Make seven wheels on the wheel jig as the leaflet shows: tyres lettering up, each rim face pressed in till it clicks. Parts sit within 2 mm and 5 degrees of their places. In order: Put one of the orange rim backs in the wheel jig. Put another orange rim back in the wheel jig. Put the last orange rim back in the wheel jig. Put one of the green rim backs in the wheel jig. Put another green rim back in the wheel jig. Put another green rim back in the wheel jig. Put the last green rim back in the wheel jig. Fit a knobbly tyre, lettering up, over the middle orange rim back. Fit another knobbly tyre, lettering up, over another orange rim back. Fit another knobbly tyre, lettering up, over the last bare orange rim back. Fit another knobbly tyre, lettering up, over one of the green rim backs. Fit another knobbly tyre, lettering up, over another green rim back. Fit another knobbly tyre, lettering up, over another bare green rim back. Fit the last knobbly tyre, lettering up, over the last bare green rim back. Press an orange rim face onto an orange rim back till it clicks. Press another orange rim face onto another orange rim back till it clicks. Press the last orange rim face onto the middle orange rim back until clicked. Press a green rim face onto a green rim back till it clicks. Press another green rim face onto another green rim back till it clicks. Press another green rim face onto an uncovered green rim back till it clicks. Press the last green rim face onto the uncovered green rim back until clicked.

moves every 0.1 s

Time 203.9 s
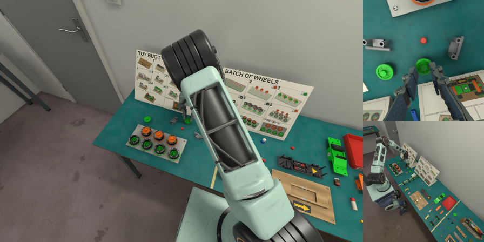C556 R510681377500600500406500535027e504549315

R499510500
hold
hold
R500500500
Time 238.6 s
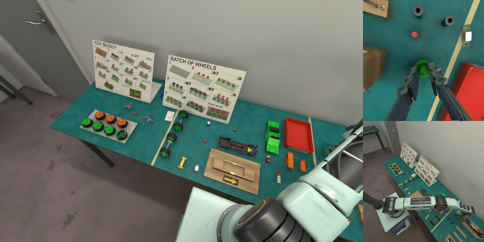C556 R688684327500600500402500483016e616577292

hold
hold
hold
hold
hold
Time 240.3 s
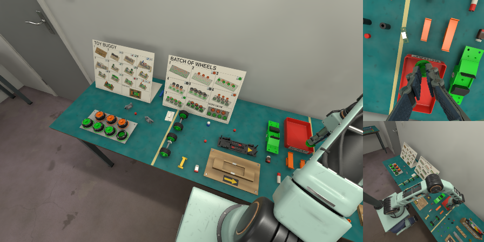C556 R650663331500600500401500488012e591536297

R445501506
R446500505499501501500
R446500505499502501500
R446500505
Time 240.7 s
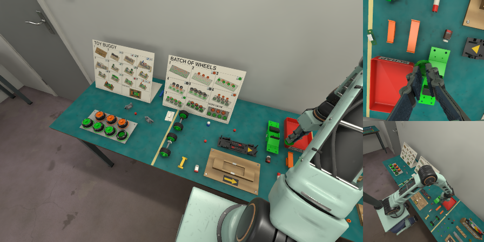C556 R626663333500600500400500490012e578527298

R445500505500501500500
R445500505500501500500e468488503
R445500505499502501500
R446500506499502501500
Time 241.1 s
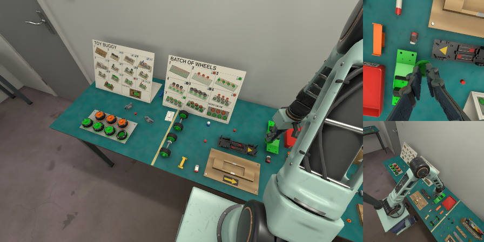C556 R602663335500600500400500493012e565522299

R446501506
R445501505500501501500
R445500505500502501500
R445500505
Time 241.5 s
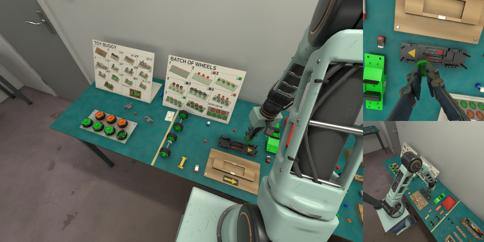C556 R578663337500600500400500495012e552519299

R444500505500501500500
R445500505500502501500
R446500505e467499498
R446500505500501501500e465500498
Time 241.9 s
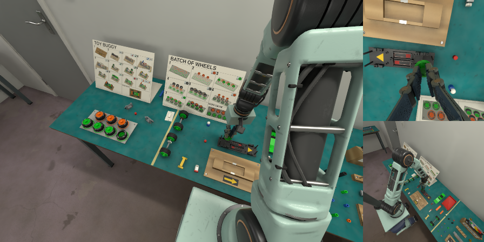C556 R554663340500600500400500497012e537517298

R446500505499501500500e468501496
R445500505500502500500e469502495
R445500505
R445500505500501501500
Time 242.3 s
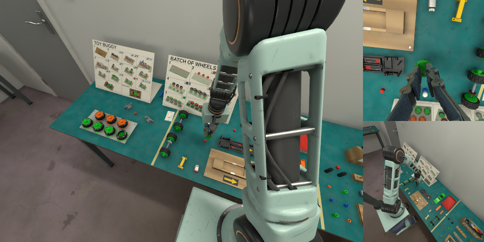C556 R530663342501600500400501499012e522518296

R446500505499501501500
R445499506500502501500
R445499505
R445500504500501500500
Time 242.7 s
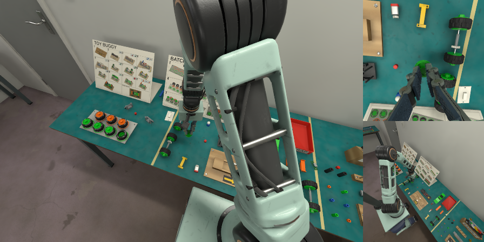C556 R506663344500600500400500502012e510521294

R446500504500501500500
R446500505500502501500e471512493
R446500505
R446500505500501501500
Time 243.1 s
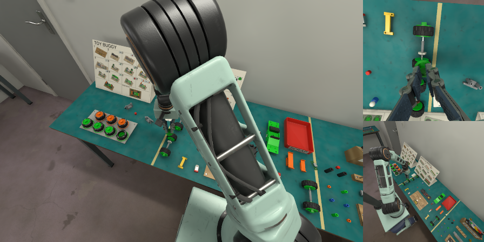C556 R483663347500600500400500504012e497526291

R445500505500501500500
R446500505
R446500505501502501500
R446500505
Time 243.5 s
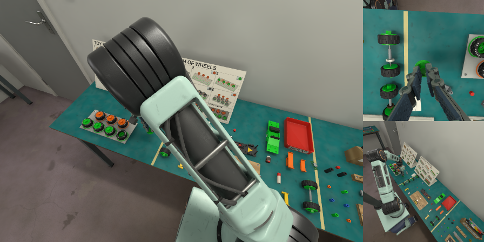C556 R459663349501600500400501506012e486534289

R446500505500501501500
R445500505500501501500
R447503505501502501500e477531499
R449507505
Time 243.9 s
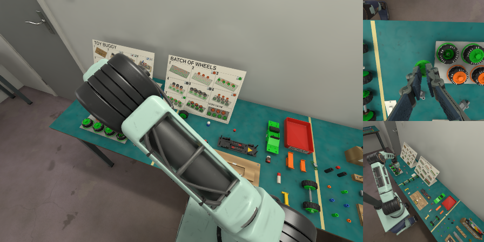C556 R435663351500600500400500509012e476547289

R456513504500501501500
R468517504500501501500
R482517503
R493513501501501501500
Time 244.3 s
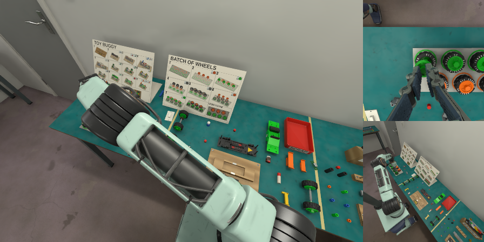C556 R420670352500600499400500510012e470561292

R498506501
R500502500
hold
hold
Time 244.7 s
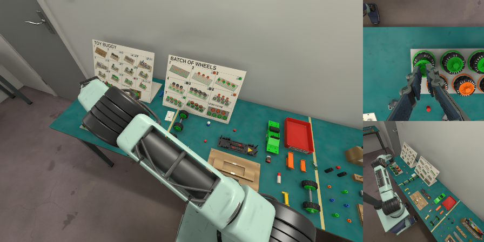C556 R420672352500600500401500511012e470562292

R500504501
R500507501
R500509501
R499507501
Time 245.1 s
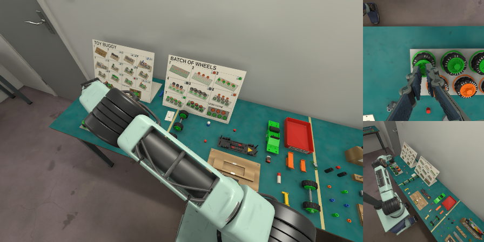C556 R420674353500600500401500511012e470564292

R500508500
R500508500
R500508500
R500507500
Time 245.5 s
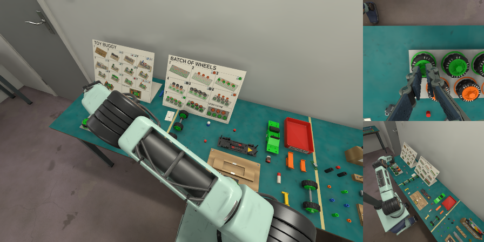C556 R419678353500600500401500511012e469566293

R500507500
R500508500
R500511500
R500513500
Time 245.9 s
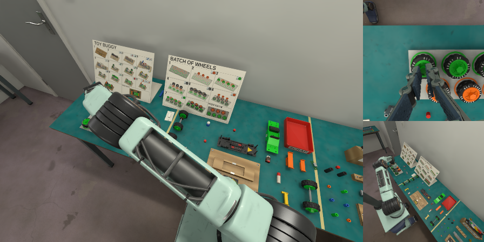C556 R419679353500600500401499511012e469567294

R500513500
hold
R501508500
R501503500
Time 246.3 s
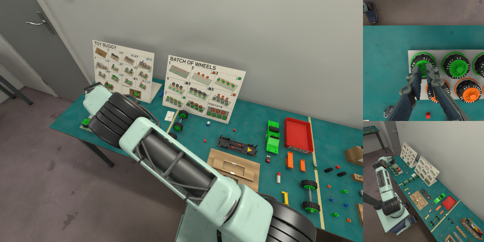C556 R419679353499600501401499511012e469567294

R501499500
R501497500
R500496500
hold
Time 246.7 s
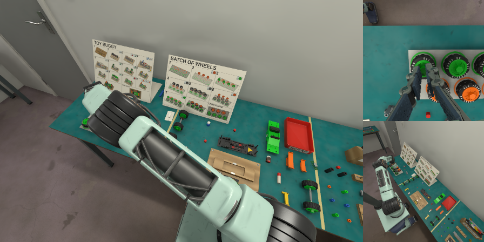C556 R419678353499600500401499511012e469566293

hold
hold
R501502500
R501504500
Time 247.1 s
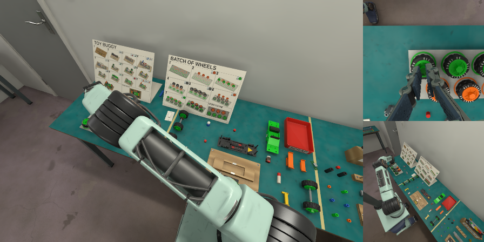C556 R419678353499600500401499511012e469566293

R500504500
hold
hold
R501501500500500500540
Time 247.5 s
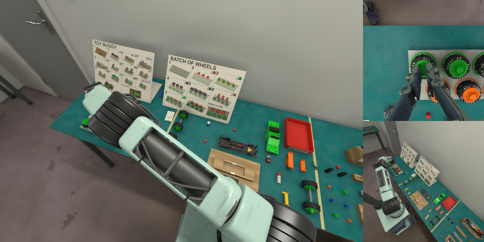C556 R419679353499600500401499511012e469567293

R501501500500500500540
R500501500500500499540
R499500500500500500539
hold
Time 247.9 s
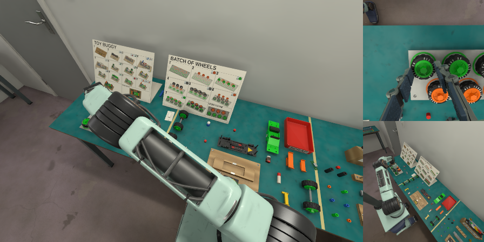C556 R420679353500600500401500511054e469567293

hold
hold
hold
R500497500
R500491500
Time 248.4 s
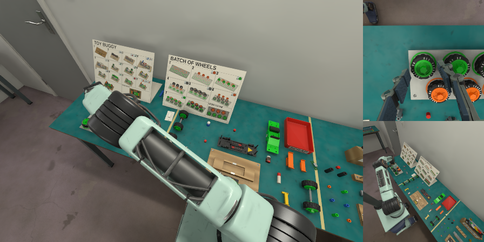C556 R419678353499600500401499511060e469566293

R500482500
R500472500
R500463499
R498455499499500499500
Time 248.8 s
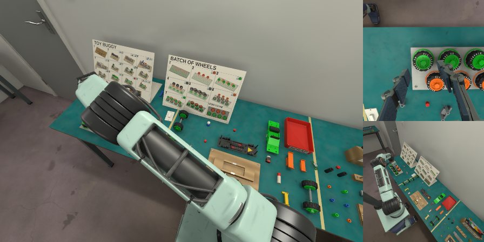C556 R419664353499600500401499511060e471559291

R493452497
R486454496
R479465493
R474484491
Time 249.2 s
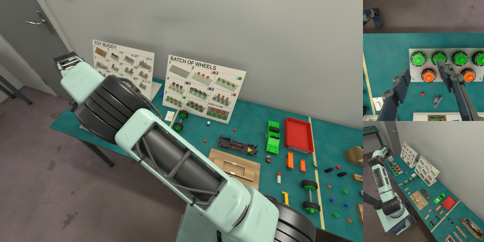C556 R412647351500600500401500511060e472554290

R475500491
R483507494
R491506498
R497503500
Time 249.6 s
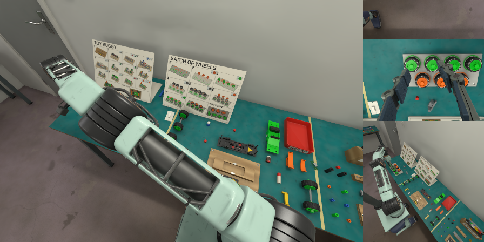C556 R405649348500600500401500511060e469562290

hold
hold
hold
hold
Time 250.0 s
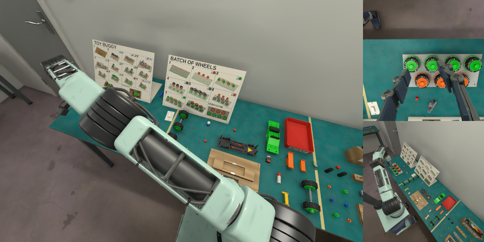C556 R406649348500600499401500511060e469562290

hold
hold
hold
hold
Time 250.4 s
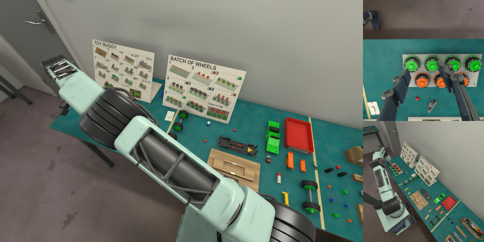C556 R406649348500600500401500511060e469562290

done
